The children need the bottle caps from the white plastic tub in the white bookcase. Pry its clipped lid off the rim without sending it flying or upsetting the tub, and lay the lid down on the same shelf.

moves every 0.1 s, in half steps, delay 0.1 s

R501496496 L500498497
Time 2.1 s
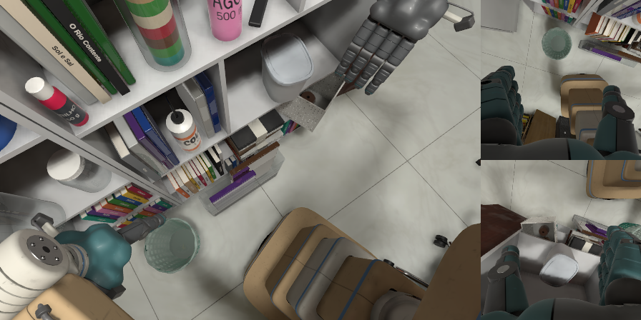C572 R585629363501600499438500421156t500404681i543593684m514593684r486593684l457593684e659565326 L438639242499600499561501579156t500597680i543407683m514407683r486407683l457407683e494601187

R501500496 L500502497
R501508498e492522501 L501510498e498510506
R501520498e493532502 L503522497e498524506
R500532497e493542502 L503534497e496536505
R501542496e492552501 L500542497e496540505
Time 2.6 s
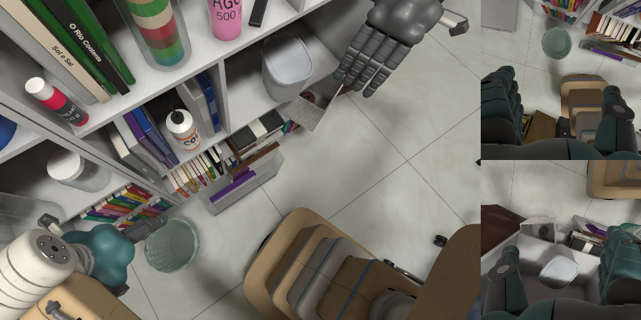C572 R585634363501600499438500421156t500404681i543593684m514593684r486593684l457593684e659570326 L438645242499600499561501579156t500597680i543407683m514407683r486407683l457407683e494606187

R503550497e490560497 L500552497e499544504
R501544498e491554498 L500548497e499542504
R501538498e493546502 L501540498e496540505
R503534497e495544503 L500536497e496540505
R501536496e493546502 L500540497e496540505
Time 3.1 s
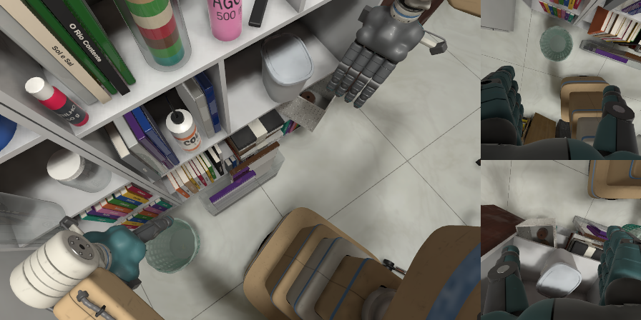C572 R585647363501600499438500421156t500404681i543593684m514593684r486593684l457593684e659582326 L438658242499600499561501579156t500597680i543407683m514407683r486407683l457407683e494618186

R500538497e493546502 L500542497e496540505
R501538498e493546502 L503542497e496542505
R501536498e495544503 L503544497e496542505
R503538497e493546502 L504548495500500497500e497542503
R503536497e495544503 L504546495e496540505
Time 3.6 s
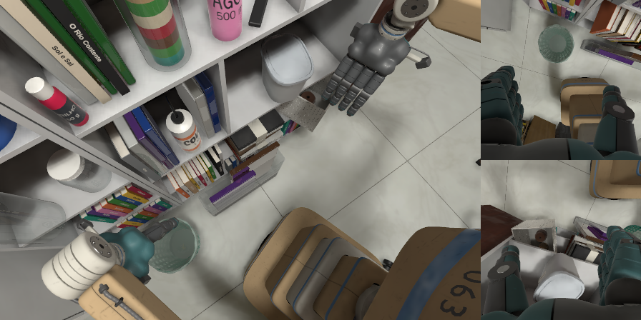C572 R585659363501600499438500421156t500404681i543593684m514593684r486593684l457593684e659592327 L439671241500600499561501579156t500597680i543407683m514407683r486407683l457407683e494630186

R501534498e495542503 L501544496498500499500e498540506
R501534498e493540505 L501544496e498540506
R501534496e495540503 L504546495498500499500e498542506
R501530496e496534507 L504540495e496542505
R501520498e497524510 L503530497e493538505
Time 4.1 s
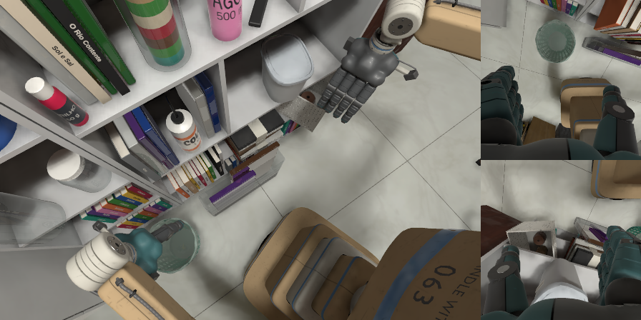C572 R585669363501600499438500421156t500404681i543593684m514593684r486593684l457593684e660600328 L439684241501600498561501579156t500597680i543407683m514407683r486407683l457407683e494642186

R501508498e496516507 L503514497e493522505
L501502498500500500500
hold
hold
L500500497
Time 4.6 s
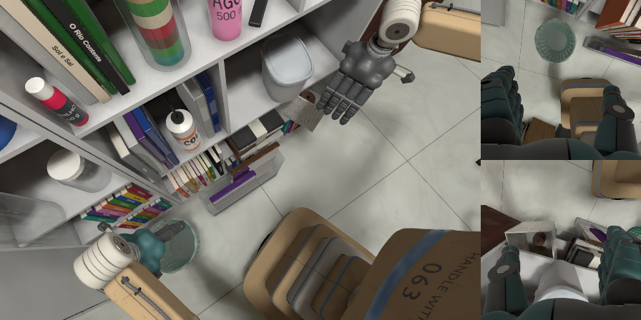C572 R585671363501600499438500421156t500404681i543593684m514593684r486593684l457593684e660600329 L439686241501600498561501579156t500597680i543407683m514407683r486407683l457407683e494645186

hold
Rt500498499i500502499m500502499r500502499l500502499
Rt500491494i500509495m500509495r500509495l500509495
Rt500481488i500519489m500519489r500519489l500519489
Rt500478485i500524485m500524485r500524485l500524485
Rt500479484i500520487m500520487r500520487l500520487
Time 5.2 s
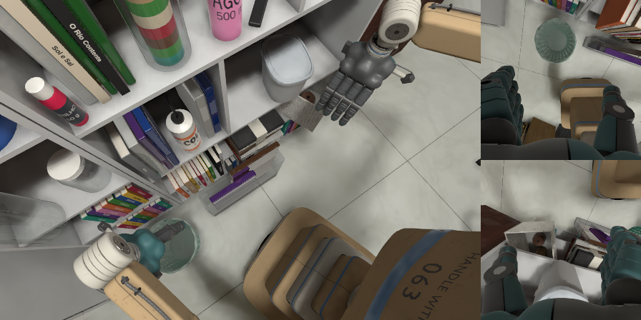C572 R585671363501600499438500421156t500394675i543606677m514606677r486606677l457606677e660601329 L439686241501600498561501579156t500597680i543407683m514407683r486407683l457407683e494645186

hold
Rt500491492i500505496m500505496r500505496l500505496
hold
hold
R492496501505506504500t500509508i500494503m500494503r500494503l500494503
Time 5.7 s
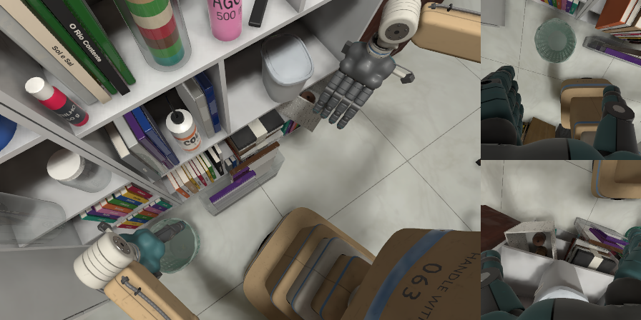C572 R585671363501600499438500421156t500377661i543621666m514621666r486621666l457621666e660601329 L439686241501600498561501579156t500597680i543407683m514407683r486407683l457407683e494645186

R479496503508512506500t500512509i500488507m500488507r500488507l500488507
R466494506514518509500t500511509i500488508m500488508r500488508l500488508
R457494508518522513500t500513510i500489508m500489508r500489508l500489508
R455494510518524515500t500512509i500489507m500489507r500489507l500489507
R455494510518524515500t500506504i500493504m500493504r500493504l500493504
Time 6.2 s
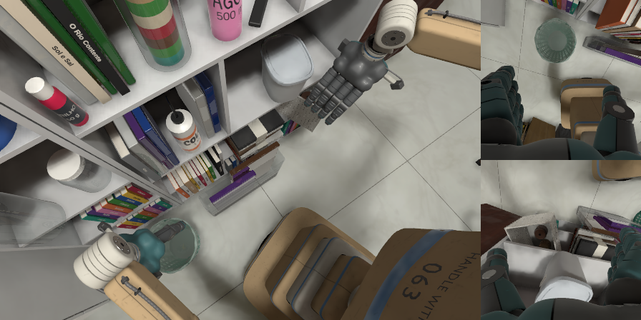C572 R577671366493599511427503432156t500389672i543607675m514607675r486607675l457607675e658607327 L439686241501600498561501579156t500597680i543407683m514407683r486407683l457407683e494645186

R458492510518524515500t500507504i500494504m500494504r500494504l500494504
R460492508518524515500t500507504i500498501m500498501r500498501l500498501
R461492509517524517500t500503502
R462492508517524517500t500503501i500499500m500499500r500499500l500499500
R462490508519524518500t500507504i500497502m500497502r500497502l500497502
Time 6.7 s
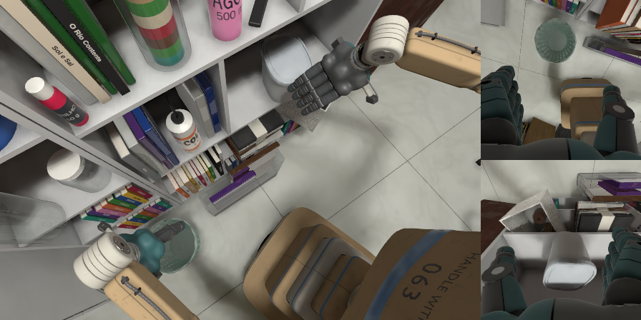C572 R566670369485595528414501449156t500398677i543601679m514601679r486601679l457601679e654616324 L439686241501600498561501579156t500597680i543407683m514407683r486407683l457407683e494645186

R462488508519524518500t500501500i500502499m500502499r500502499l500502499
R464488509517524517500t500504502i500501500m500501500r500501500l500501500
R464488509517524517500t500497498i500500501m500500501r500500501l500500501
R467488509517524517500i500499501m500499501r500499501l500499501
R468488507517522517500
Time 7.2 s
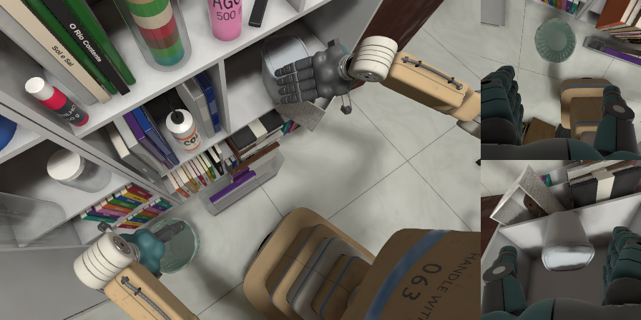C572 R556668372479586547405493471156t500401679i543601679m514601679r486601679l457601679e645631316 L439686241501600498561501579156t500597680i543407683m514407683r486407683l457407683e494646186

R474488507514518514500t500498499
R482490503511514509500
R492494501506506505500
hold
R501496498
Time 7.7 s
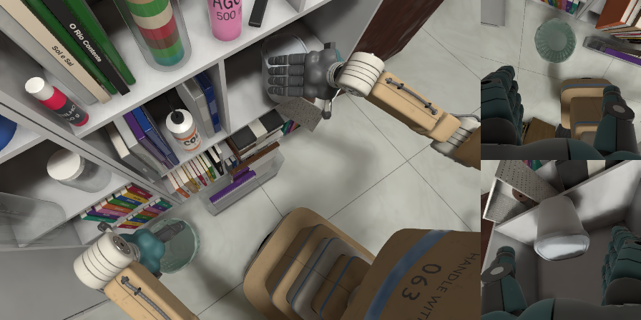C572 R549666374478578559402484485156t500398677i543600680m514600680r486600680l457600680e636641307 L439686241501600498561501579156t500597680i543407683m514407683r486407683l457407683e494646186

hold
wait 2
R501494496
R501492496
hold
hold
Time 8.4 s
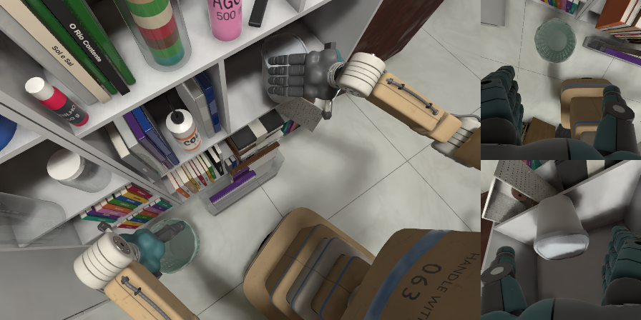C572 R549665374478578559403484484156t500398677i543599680m514599680r486599680l457599680e637641307 L439686241501600498561501579156t500597680i543407683m514407683r486407683l457407683e494646186

R501496498
hold
R499496504503500500500
R495496519506502502500
R488498537512502505500
R482498556516500506500
R478498567520500507500
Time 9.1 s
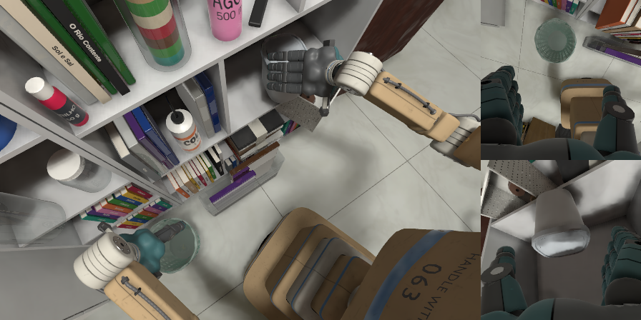C572 R547666380477574563403483484156t500398677i543599680m514599680r486599680l457599680e635642308 L439686241501600498561501579156t500597680i543407683m514407683r486407683l457407683e494646186

R478500570520500507500
R479504563519500505500
R482508553516500506500
R487516541512500505500
R493522528
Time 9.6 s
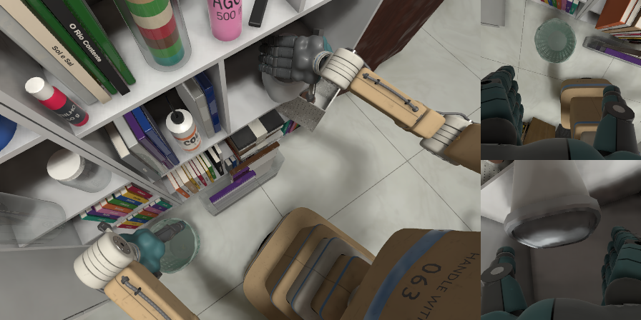C572 R542667397474563573403481482156t500398677i543600680m514600680r486600680l457600680e630642309 L439686241501600498561501579156t500597680i543407683m514407683r486407683l457407683e494646186

R494520516
R496514507
R499506502
hold
R501498498502500501500
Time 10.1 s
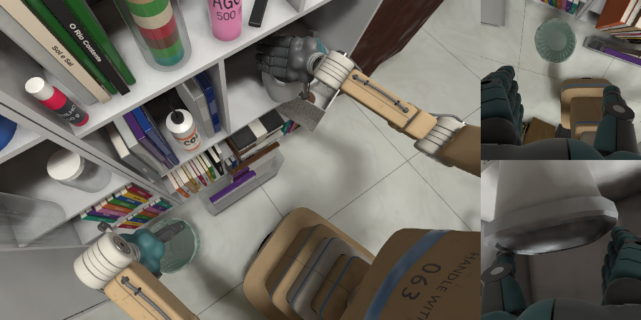C572 R540673402473561575404481481156t500398677i543600680m514600680r486600680l457600680e627644308 L439686241501600498561501579156t500597680i543407683m514407683r486407683l457407683e494646186

hold
hold
Rt500503502i500494503m500494503r500494503l500494503
Rt500508503i500488503m500488503r500488503l500488503
Rt500510504i500487503m500487503r500487503l500487503
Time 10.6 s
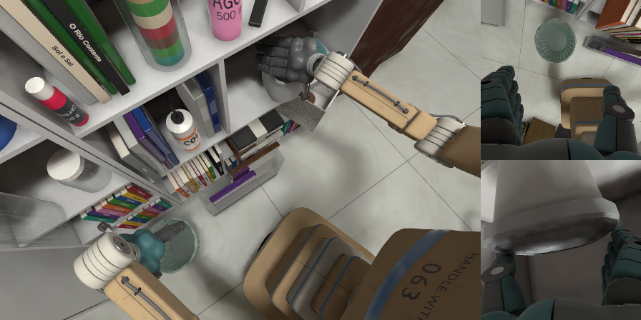C572 R540673402473560575404480481156t500398677i543599681m514599681r486599681l457599681e627644308 L439686241501600498561501579156t500597680i543407683m514407683r486407683l457407683e494646186

Ri500490501m500490501r500490501l500490501
Rt500510501i500489500m500489500r500489500l500489500
Rt500501501i500488500m500488500r500488500l500488500
Rt500499500i500502500m500488500r500488500l500488500
Rm500487500r500487500l500487500
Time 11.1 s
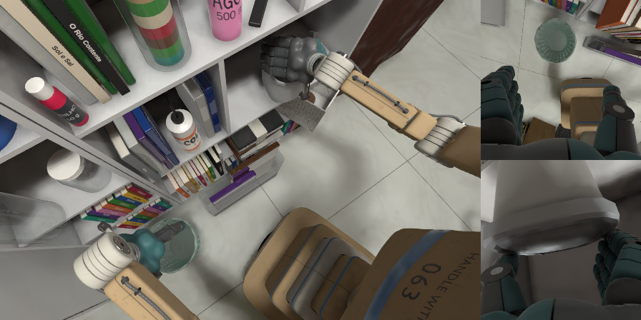C572 R540673402473560575404480481148t500405679i543579683m514579683r486579683l457579683e627644308 L439686241501600498561501579156t500597680i543407683m514407683r486407683l457407683e494646186

Rt500503501i500503500m500493500r500493500l500493500
Rt500512505i500498501m500497501r500497501l500497501
Rt500521507i500495501m500494501r500494501l500494501
Rt500528508i500492502m500491502r500491502l500491502
Rt500525507i500490502
Rt500523507
hold
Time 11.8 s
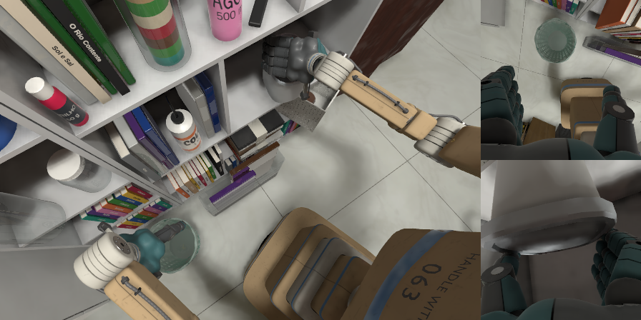C572 R541673402473560575404481481145t500408680i543578683m514578683r486578683l457578683e627644308 L439686241501600498561501579156t500597680i543407683m514407683r486407683l457407683e494646186

hold
R500492497 L507498501507504501500
R500484497 L513502503514510499500
R498472490502496501500 L519506505521516499500
R494464476502490501500 L523506506528520500500
R490462455500480500500 L530506504531522500500
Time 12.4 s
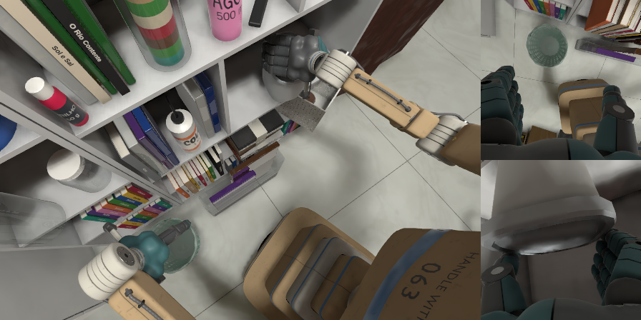C572 R540669400470560574405480478144t500408680i543578683m514578683r486578683l457578683e630643309 L443687243502599512570490571156t500597680i543407683m514407683r486407683l457407683e497649179

R487466437501472498500 L533508504531524500500
R485472425501466498500 L535508505531524500500
R481478419498464499500 L535506505530524499500
R480482418498462499500 L535506505530522499500
R481486417498462499500 L533506504530522499500
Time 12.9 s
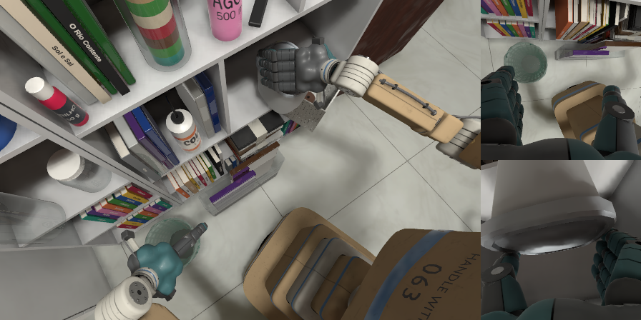C572 R535663380450561562415482450144t500408680i543578683m514578683r486578683l457578683e641641305 L453690245508592538584473548156t500597680i543407683m514407683r486407683l457407683e505652165

R484488416500462497500 L536506504531522500500
R484490416500462497500 L536506504531522500500
R484494416498462499500 L537506502531522500500
R484496416498462499500 L537504502531522500500
R487498416498462499500t500521506 L537504502531522500500
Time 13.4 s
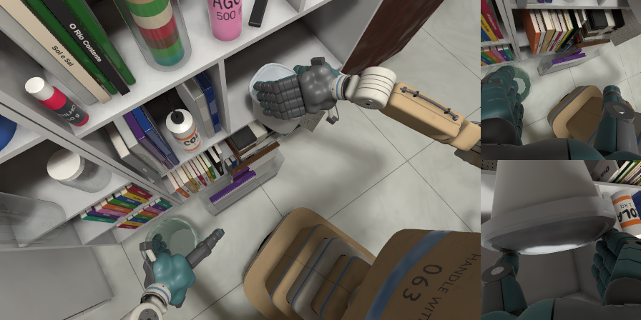C572 R531662357433562541437484424144t500408680i543578683m514578683r486578683l457578683e650639301 L463692248518578560591464519156t500597680i543407683m514407683r486407683l457407683e512654153

R487498416498462499500 L537504502531522500500
R487500419498462499500 L537504502531522500500
R487500419498462499500 L540504502531522500500
R490500419497462497500 L540504502531520500500
R491500420497460497500 L540504502531520500500
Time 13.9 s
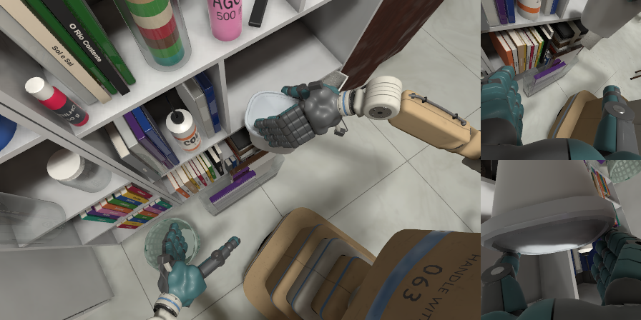C572 R527662335425564516467484407144t500408680i543578683m514578683r486578683l457578683e652640296 L474693249532558575592464488156t500597680i543407683m514407683r486407683l457407683e517654148

R493500421497460500500 L540502502531520500500
R494502422497462500500 L540502502530520502500
R496502424497462500500 L540502499532520503500
R495502425497462500500 L541502500533520501500
R496502427497462500500 L541502500531520500500
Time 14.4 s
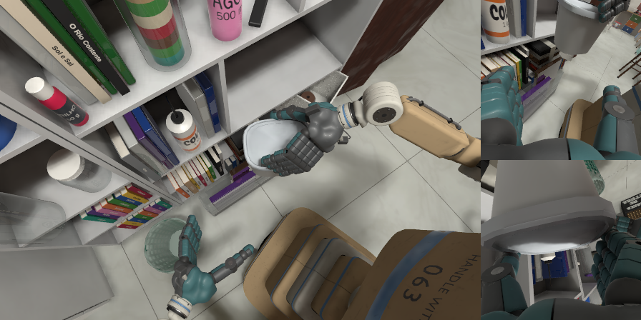C572 R526664313424564488501482402144t500408680i543578683m514578683r486578683l457578683e650643292 L485694250547535581588473460156t500597680i543407683m514407683r486407683l457407683e520655149

R498502428499462502500 L540502502531520500500
R499502429499462502500 L540502499533520501500
R499502429497462500500 L541500500533518501500
R501502430497460500500 L541500500532518503500
R501504433496460502500 L538500501530518502500
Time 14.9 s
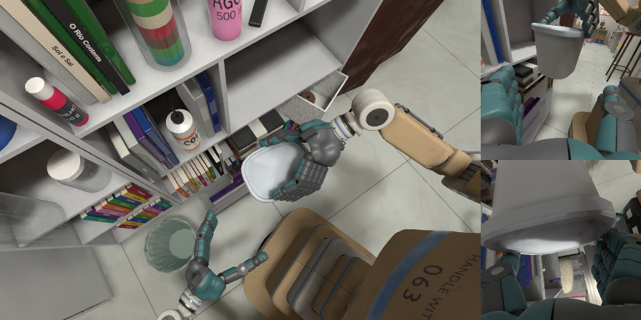C572 R526665296431563464532482407144t500408680i543578683m514578683r486578683l457578683e643648286 L495695251560512579580488441156t500597680i543407683m514407683r486407683l457407683e520656155

R502504434496462502500 L531500500524516502500
R503502437497464500500 L524500499517512501500
R504500449499470502500 L514498499510506501500
R502500463499478502500
R501498480497488500500
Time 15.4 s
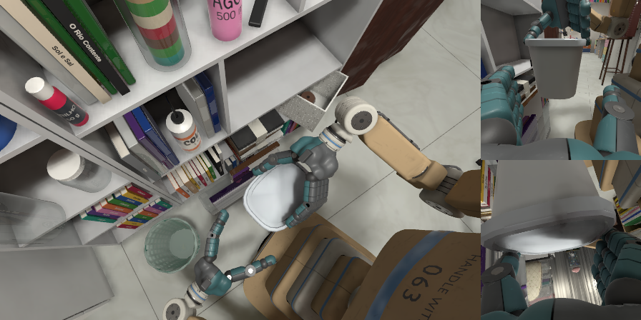C572 R527666279445560442561481423144t500408680i543578683m514578683r486578683l457578683e629655278 L502695251568499573573500432156t500597680i543407683m514407683r486407683l457407683e518656162

R501496493
hold
hold
Rt500520506i500488502
hold
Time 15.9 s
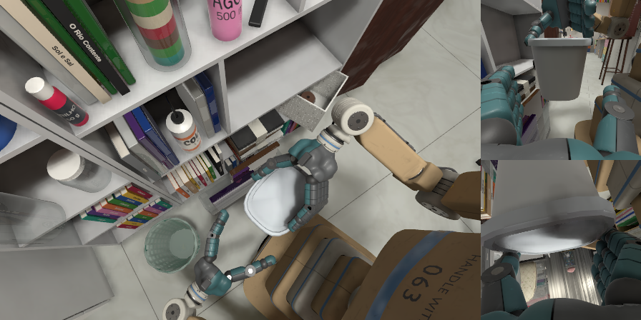C572 R527666278447560440562480424144t500408680i543578683m514578683r486578683l457578683e628655278 L502695251568500573573500432156t500597680i543407683m514407683r486407683l457407683e518656162

R500498500 L501496498
hold
R500498500 L501496498
hold
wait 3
L513496513t500497500i500503500m500503500r500503500l500503500
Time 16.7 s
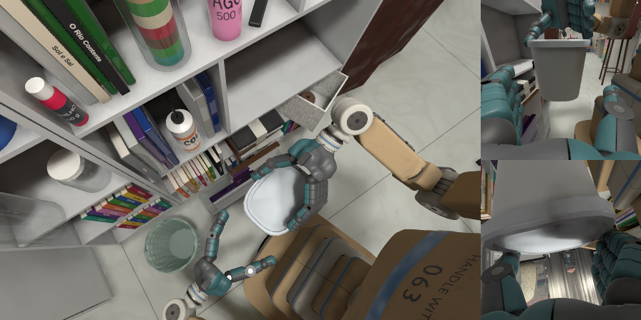C572 R527667278447560440562480424144t500408680i543578683m514578683r486578683l457578683e628655278 L502695251568500573573500432156t500597680i543407683m514407683r486407683l457407683e518656162

L527496527t500497502i500501501m500501501r500501501l500501501
L541494545t500490504i500504501m500504501r500504501l500504501
L549494554t500498500i500501500m500501500r500501500l500501500
L550494552t500492503i500503501m500503501r500503501l500503501
L544496544t500486505i500506502m500506502r500506502l500506502
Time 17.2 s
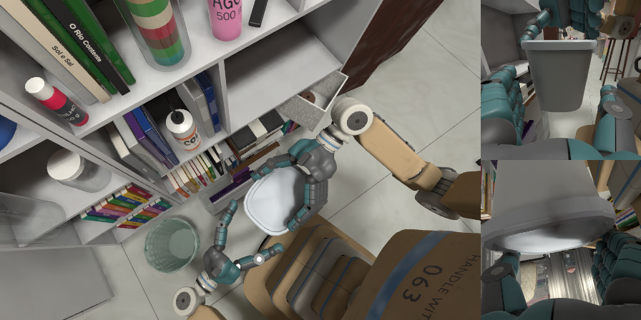C572 R527667278447560440562480424144t500408680i543578683m514578683r486578683l457578683e628655278 L511694261568500573573500432155t500591683i543410684m514410684r486410684l457410684e526657169

L535496537t500503498i500500499m500500499r500500499l500500499
L528496529t500502499i500499499m500499499r500499499l500499499
L519498518t500496501i500501500m500501500r500501500l500501500
L512498510t500505497i500499499m500499499r500499499l500499499
Lt500502499i500501500m500501500r500501500l500501500
